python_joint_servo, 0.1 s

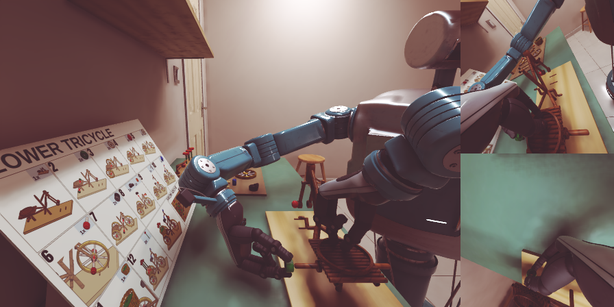R joints 90 30 -62 48 119 -87 96, 656 -132 859, -14 99 0, 0 0 -100, 8, tips 17 29 124, 16 58 125, 7 45 64. L joints 102 -1 -65 52 101 -85 -54, 579 -75 892, 0 0 -100, 29 96 0, 0, tips 15 -37 125, 16 -56 126, 6 -44 74. Torso joints 137. Base. Camera 923 10 1121, -69 -67 -25, -69 72 -1
right.servo_j([1.562, 0.523, -1.088, 0.843, 2.079, -1.520, 1.678])
right.gripper.move(0.008)
right.move_thumb(0.017, 0.029, 0.124)
right.move_index(0.016, 0.058, 0.125)
right.move_middle(0.007, 0.045, 0.064)
left.servo_j([1.788, -0.020, -1.137, 0.912, 1.760, -1.478, -0.951])
left.gripper.move(0.000)
left.move_thumb(0.015, -0.037, 0.125)
left.move_index(0.016, -0.056, 0.126)
left.move_middle(0.006, -0.044, 0.074)
torso.move(0.137)
base.move(0.000, 0.000, 0.000)

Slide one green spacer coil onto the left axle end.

right.servo_j([1.565, 0.515, -1.088, 0.826, 2.078, -1.524, 1.671])
right.gripper.move(0.000)
right.move_thumb(0.018, 0.036, 0.123)
right.move_index(0.017, 0.051, 0.123)
right.move_middle(0.007, 0.045, 0.063)
left.servo_j([1.777, -0.021, -1.143, 0.909, 1.755, -1.473, -0.957])
left.gripper.move(0.006)
left.move_thumb(0.015, -0.032, 0.126)
left.move_index(0.015, -0.063, 0.127)
